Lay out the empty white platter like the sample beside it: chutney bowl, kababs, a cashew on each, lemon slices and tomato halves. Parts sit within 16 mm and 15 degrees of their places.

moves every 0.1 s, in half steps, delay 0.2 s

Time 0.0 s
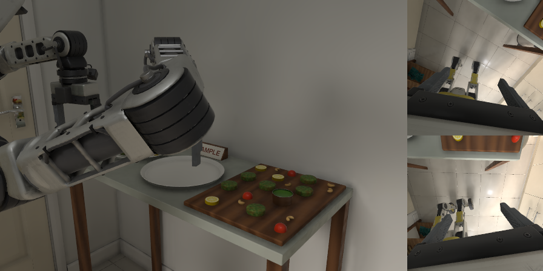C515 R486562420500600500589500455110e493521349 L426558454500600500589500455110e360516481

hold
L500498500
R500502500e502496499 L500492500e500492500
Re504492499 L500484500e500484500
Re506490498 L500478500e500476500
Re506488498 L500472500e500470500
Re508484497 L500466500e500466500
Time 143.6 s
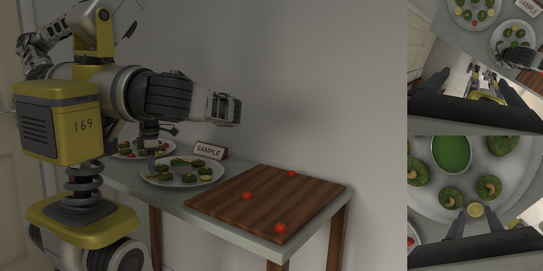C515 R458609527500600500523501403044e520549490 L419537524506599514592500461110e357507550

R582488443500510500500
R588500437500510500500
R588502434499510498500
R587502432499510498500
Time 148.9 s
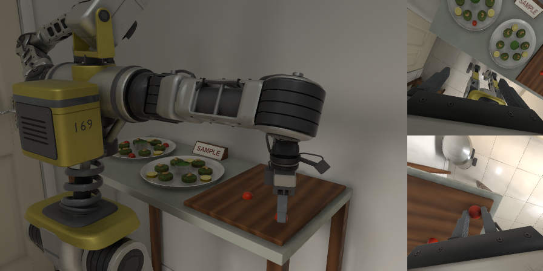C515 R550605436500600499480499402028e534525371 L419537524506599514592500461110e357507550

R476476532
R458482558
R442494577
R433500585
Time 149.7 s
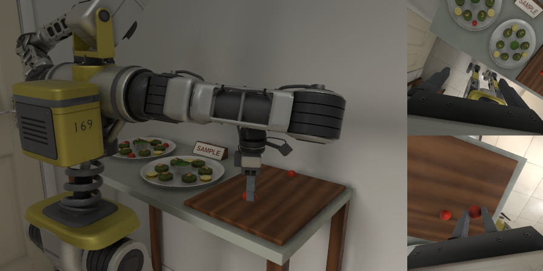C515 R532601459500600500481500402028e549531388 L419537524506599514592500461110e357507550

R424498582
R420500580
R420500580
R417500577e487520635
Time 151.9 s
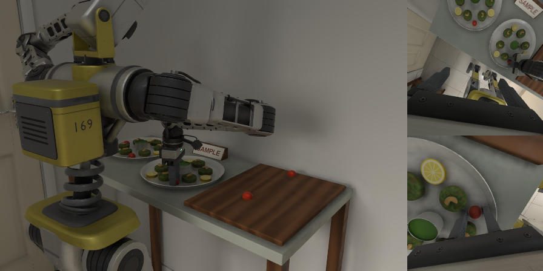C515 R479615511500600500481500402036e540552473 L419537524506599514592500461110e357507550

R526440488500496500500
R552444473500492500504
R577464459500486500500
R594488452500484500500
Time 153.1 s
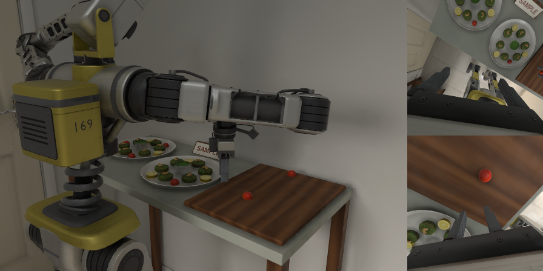C515 R521602489499600500506500400040e560539428 L419537524506599513592500461110e357507550

R542516480
R523522488499496498500
R509516496
hold
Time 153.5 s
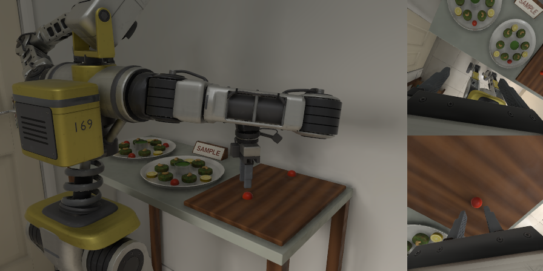C515 R534603481499600501514501401040e559537414 L419537524506599514592500461110e357507550

hold
hold
R500516500
R499532498502500499497e499504506
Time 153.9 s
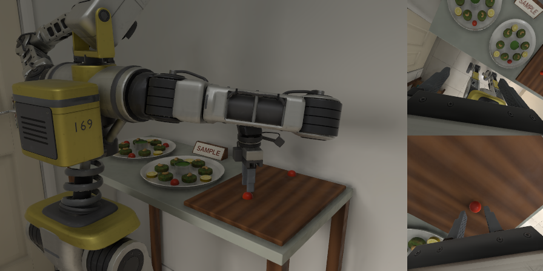C515 R535605481500600500515500401040e559538414 L419537524506599514592500461110e357507550

R499536498e501502504
R500526500e501502504
R500514500500500500497e500506503
hold
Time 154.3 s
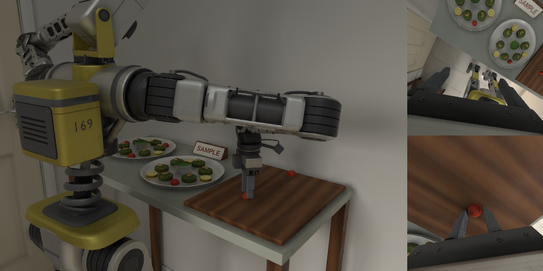C515 R535611481500600500515500401037e559538415 L419537524506599514592500461110e357507550

hold
R500500500500500500497
hold
R500500500500500500497
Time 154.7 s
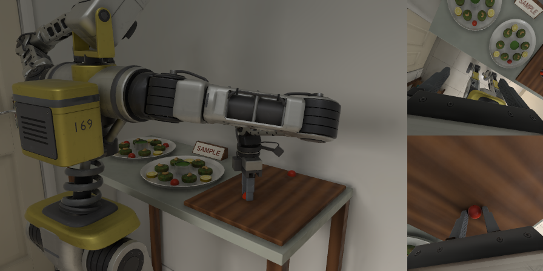C515 R535612481500600500515500401031e559539415 L419537524506599514592500461110e357507550

hold
R500498500
R501488502
R501476502
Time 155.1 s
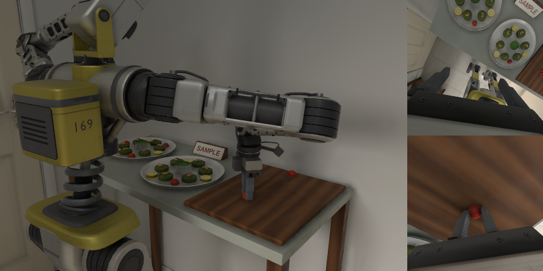C515 R535612481500600500515500401029e559539415 L419537524506599514592500461110e357507550

R500470500
R499470498
R500478500
R500486500
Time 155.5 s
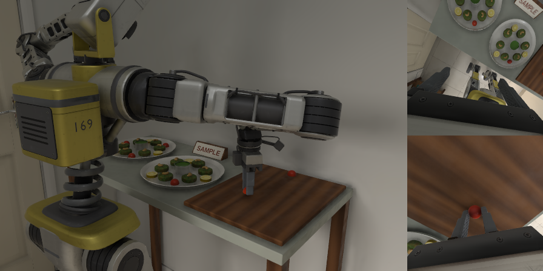C515 R535607481500600500515500401029e559538414 L419537524506599514592500461110e357507550

hold
hold
hold
R495488514500498500500
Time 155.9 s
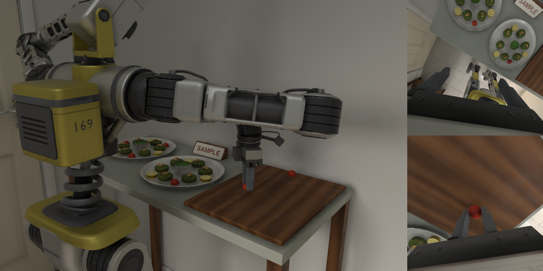C515 R535605481500600500515500401029e559537414 L419537524506599514592500461110e357507550

R488476531
R478478558498496501500
R469492579498494501500
R464498590500492500500
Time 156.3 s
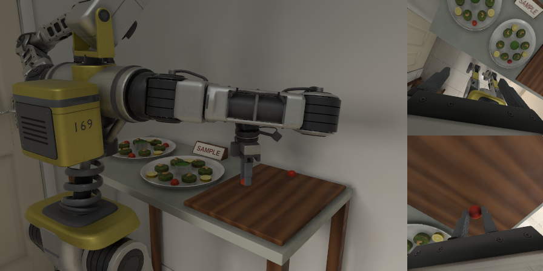C515 R534602485500600500516500401029e559536417 L419537524506599514592500461110e357507550

R462500594502492499500
R462500594500492500500
R462500594500492500500e475498599
R462500594500494500500e469496594
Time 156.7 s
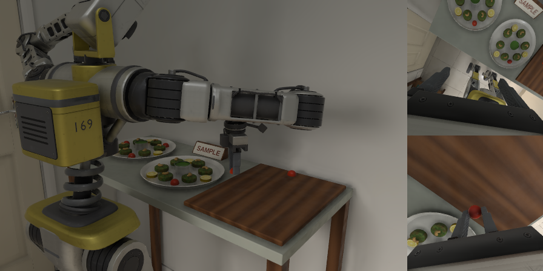C515 R526601505500600500522500402029e559539438 L419537524506599514592500461110e357507550

R462500594502494499500e461504590
R462500594503492500500e454506587
R461502592501492502500
R464506590500492500500
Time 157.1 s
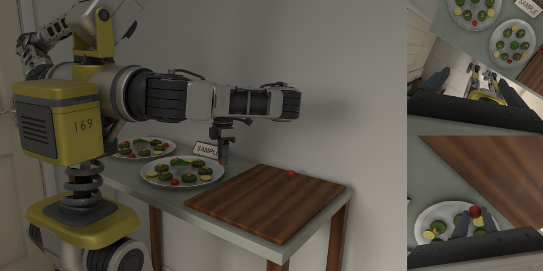C515 R518601525500600499527499404029e552539459 L419537524506599514592500461110e357507550

R466516583502494499500
R478536555503496500500
R490552527
R500554507
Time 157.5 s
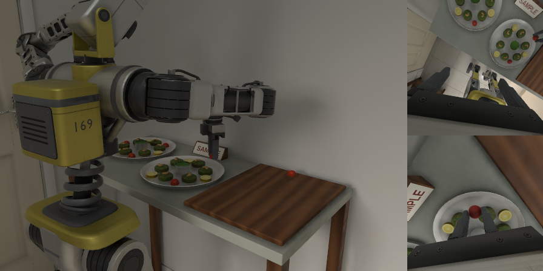C515 R511604544500600499532500405029e540540477 L419537524506599514592500461110e357507550

R501542502
R500524500
R499512498500500500507
hold
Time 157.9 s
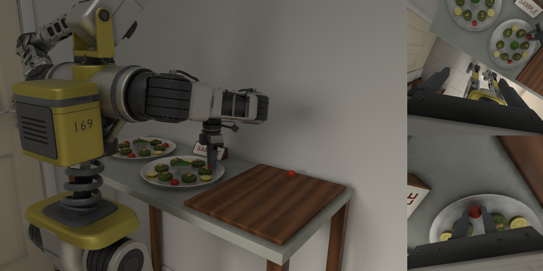C515 R510614546499600500532500405029e536545479 L419537524506599514592500461110e357507550

hold
hold
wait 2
R500476500
R504452499
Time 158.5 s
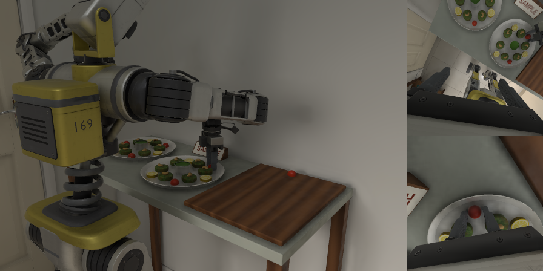C515 R510615545499600500532500405036e536546479 L419537524506599514592500461110e357507550

R525438494500498497500
R551442485500496497504
R578462478500494497500
R596486473500492497500
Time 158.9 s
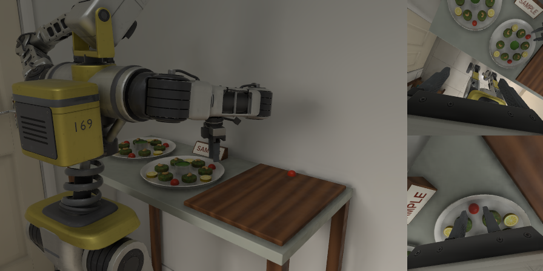C515 R514605544501600500533500406036e539542478 L419537524506599514592500461110e357507550

R604498469502492496500
R604502469502492496500
R604502469501492494500
R605500471501492494500
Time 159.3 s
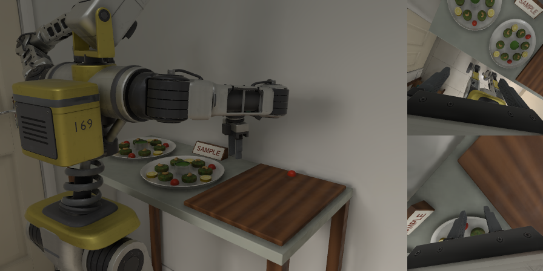C515 R534601538503600502538500408040e547539469 L419537524506599514592500461110e357507550

R605500471502492496500
R605500471502494496500
R601500472502494496500
R593500475502494496500
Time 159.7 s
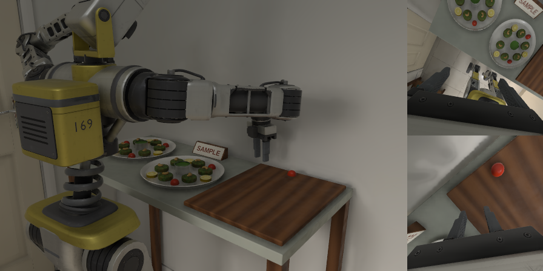C515 R557601531506600503543500410040e552538459 L419537524506599514592500461110e357507550

R580504477502494496500
R563510482502494496500
R541516488
R523520494
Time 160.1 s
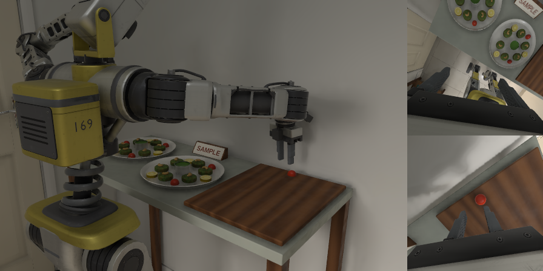C515 R575602526508600505547500412040e555538454 L419537524506599514592500461110e357507550

R509514499
R502506499499500498500
R500500500
hold
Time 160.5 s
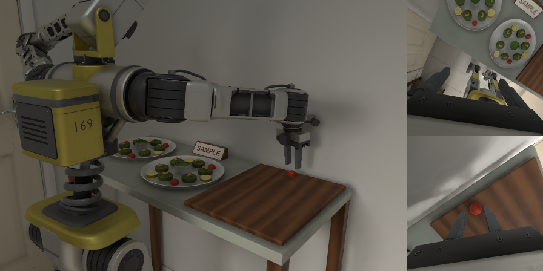C515 R580605525509599505548500412040e555539453 L419537524506599514592500461110e357507550

R500502500
R500518500
R500534500500500500497
R500536500
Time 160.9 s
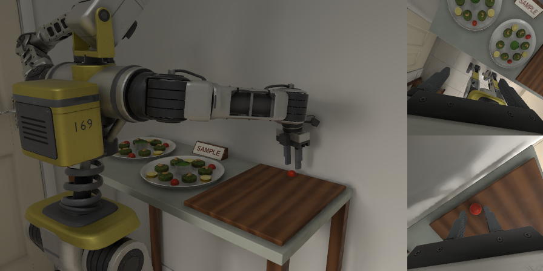C515 R580606525509599505548500413040e555539454 L419537524506599514592500461110e357507550

R500526500
R500514500
hold
hold
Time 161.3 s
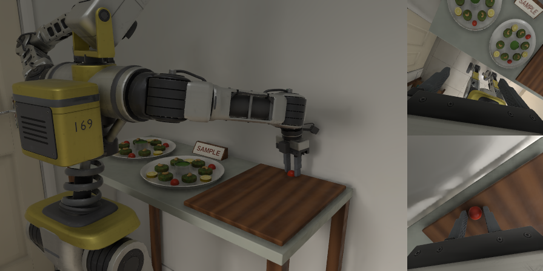C515 R580612524509599505548500412037e554542454 L419537524506599514592500461110e357507550

R500500500503500500497
hold
R499500498500500500497
hold
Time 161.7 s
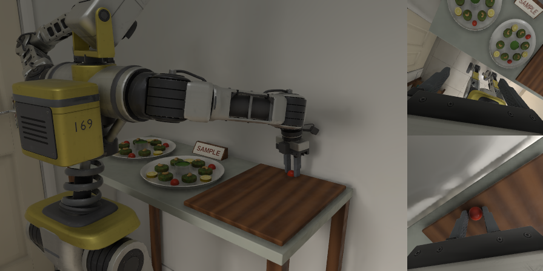C515 R580612525509599506548501413034e554543454 L419537524506599514592500461110e357507550

R500498500500500500497
hold
hold
R500488500
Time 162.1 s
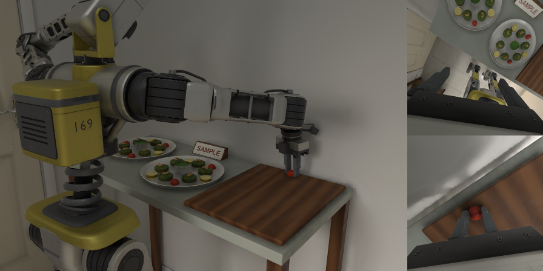C515 R580612524509599506548500413029e554543454 L419537524506599514592500461110e357507550

R500476500
R501468502
R500470500
R500478500
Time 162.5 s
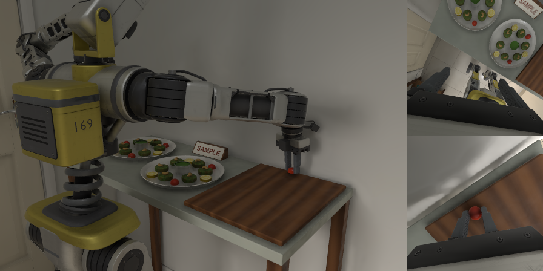C515 R580609525509599506548501413029e554541453 L419537524506599514592500461110e357507550

R500488500
R500496500
hold
hold
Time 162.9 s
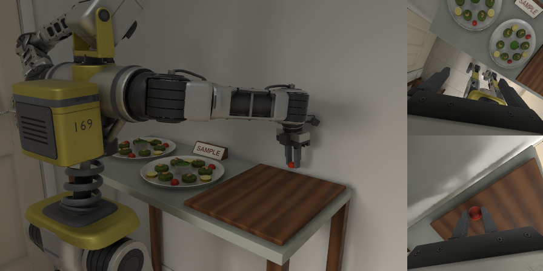C515 R580605525509599506548501413029e555539453 L419537524506599514592500461110e357507550

R485486503497506500500
R464474509497512500500
R436478517500518500500
R414492520500526500500
R400500523500530500500
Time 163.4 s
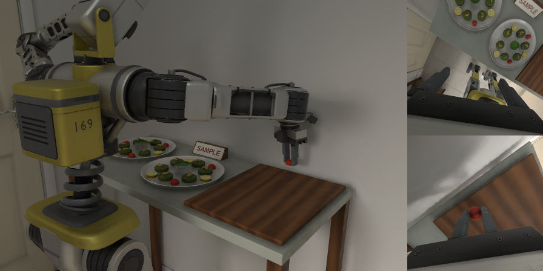C515 R576602526510599504545500410029e555538454 L419537524506599514592500461110e357507550

R397500525500530500500
R397500525500532500500
R394500524500532500500
R396500526500532503500
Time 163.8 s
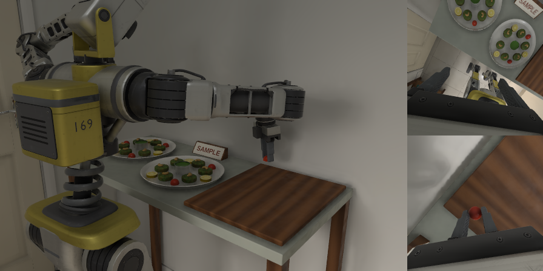C515 R556601531511599503526500403029e553538458 L419537524506599514592500461110e357507550

R397500525500532503500
R397500525500532500500
R396500523500532500500e460500554
R397500525500532500500
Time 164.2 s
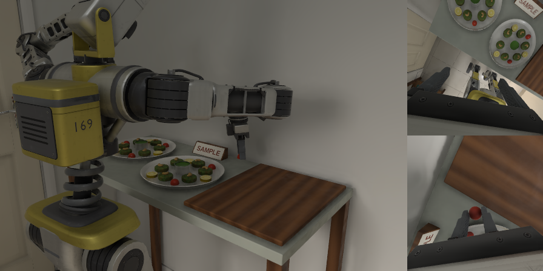C515 R534601536510599500502499400029e548539467 L419537524506599514592500461110e357507550

R397500525501532502500
R396500523501532502500
R397500525500532500500
R397500525500530500500
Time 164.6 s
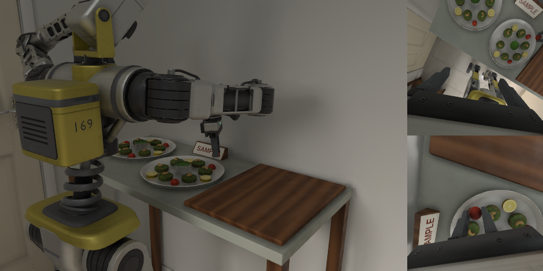C515 R512601542510599497479500402029e538540479 L419537524506599514592500461110e357507550

R397500525501530502500
R397500525501532502500
R397500525500532500500
R399506524500530500500
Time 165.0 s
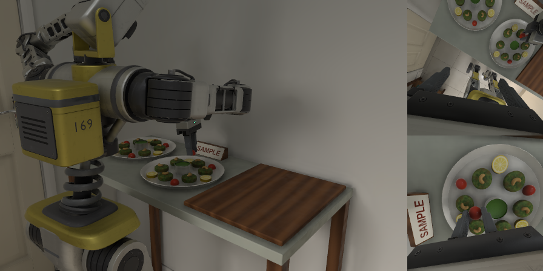C515 R490601548509599495457499410029e524541490 L419537524506599514592500461110e357507550

R405514522500528500500
R435534515500520500500
R467552509503510500500
R490554503
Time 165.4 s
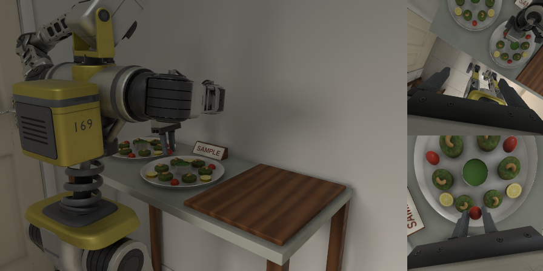C515 R468602553508599493438499422029e505542498 L419537524506599514592500461110e357507550

R498544501500500500500
R501526502
R500512500500500500508
R500504500
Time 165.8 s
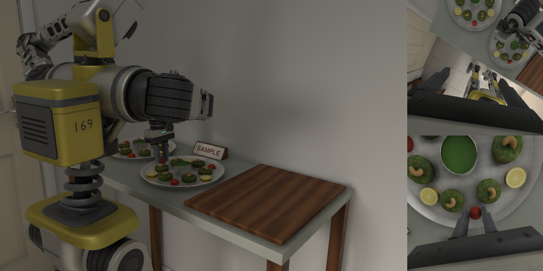C515 R464613554507599493434499425029e499547498 L419537524506599514592500461110e357507550

hold
hold
hold
hold
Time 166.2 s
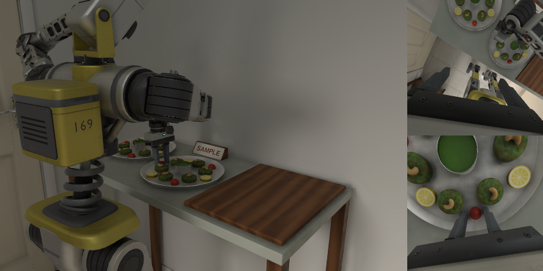C515 R464614554507599493434499425037e498548498 L419537524506599514592500461110e357507550

R500474500
R500446500502500499500
R502418499
R504400495500500500540
R514394485501500502540
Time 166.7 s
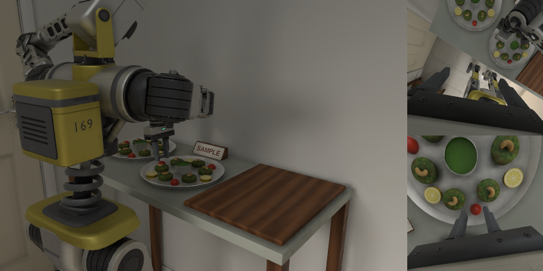C515 R464607554508599494434500425037e500545499 L419537524506599514592500461110e357507550

R526398471501500502540
R542414455502500503540
R555432443504500505533
R566462430503500508500e599500453
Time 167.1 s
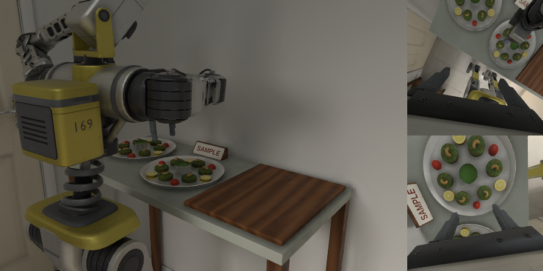C515 R468585550507600495434501425091e508535498 L419537524506599514592500461110e357507550

R568488426503500508500e598516441 Le499498498
R562502433502500506500
R552502445502500503500
R535504460502502503500
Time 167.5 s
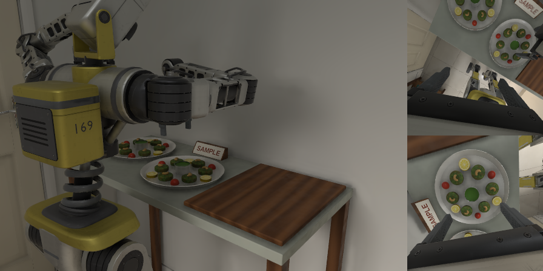C515 R481577535502600499434500425110e529533488 L419536524506599513592500461110e357508550

R523502474
R512502486
hold
hold
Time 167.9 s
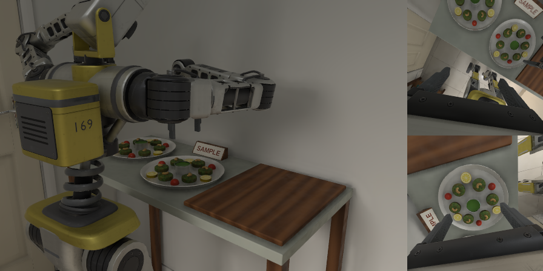C515 R488578527500600501434501425110e539535478 L419537524506599514592500461110e357507550

hold
hold
hold
hold
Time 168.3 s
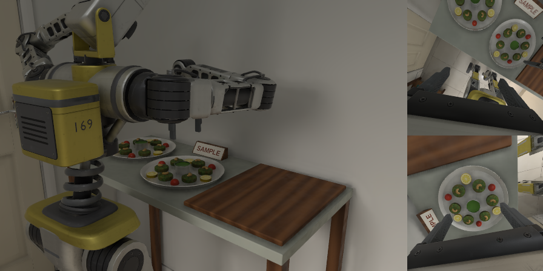C515 R488578527500600500434500425110e540535478 L419537524506599514592500461110e357507550

hold
hold
hold
hold
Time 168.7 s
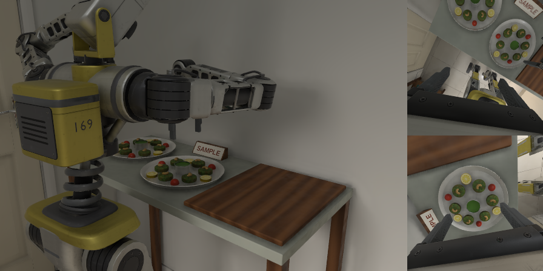C515 R488578527500600500434500425110e540535478 L419537524506599514592500461110e357507550

hold
hold
hold
hold
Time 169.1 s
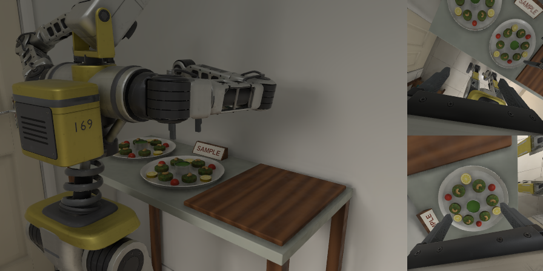C515 R488578527500600500434500425110e540535478 L419537524506599514592500461110e357507550

done
